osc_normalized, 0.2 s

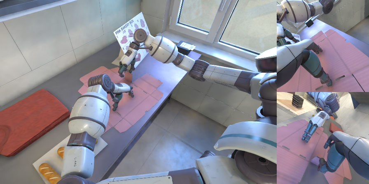R 827 6 77, 0 12 -99, -9 99 12, 29, tips 24 25 135, 24 95 139, 8 54 92. L 702 140 20, 1 -3 -100, -8 100 -3, 119, tips 22 14 152, 30 -130 154, 6 -131 154. Camera 238 505 738, 47 -49 -73, -69 -72 4

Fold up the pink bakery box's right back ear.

[-0.012, 0.138, -0.030, 0.000, 0.000, 0.000, 0.51, -0.001, -0.006, 0.009, 0.000, 0.000, 0.000, 0.000, 0.000, 0.000, 0.000, 0.000, 0.000, 0.000, 0.000, 0.000, -1.00, 0.000, 0.000, 0.000, 0.000, 0.000, 0.000, 0.000, 0.000, 0.000]
